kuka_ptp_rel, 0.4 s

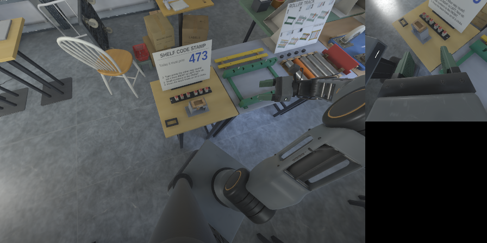R joints 3 33 97 54 89 39, 481 130 1056, -32 82 -47, 91 40 8, 60. Torso joints 522. Base. Camera -16 202 1525, 29 23 -93, 62 -78 0

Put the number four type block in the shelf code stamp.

PTP_REL {A1 -12.93, A2 5.11, A3 -7.00, A4 -1.42, A5 -1.74, A6 6.32}
